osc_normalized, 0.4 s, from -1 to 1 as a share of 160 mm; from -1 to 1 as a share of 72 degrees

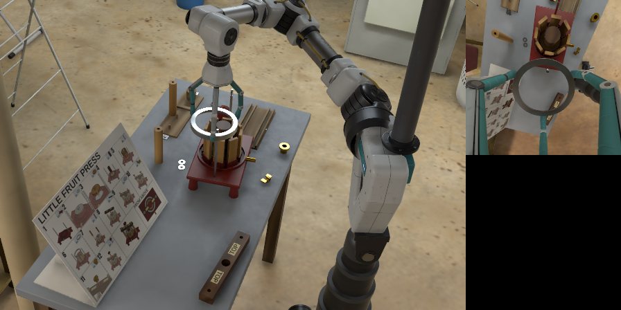R 445 -223 299, 0 1 -100, -87 49 0, 128, tips 0 -70 199, 61 36 199, -60 35 200. Base. Camera 417 1144 1378, -2 -75 -66, -100 -4 7

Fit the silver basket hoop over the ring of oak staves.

[-0.116, -0.514, -0.167, 0.000, 0.000, 0.000, -0.29, 0.000, 0.000, 0.000, 0.000, 0.000, 0.000, 0.000, 0.000, 0.000, 0.000, 0.000, 0.000]
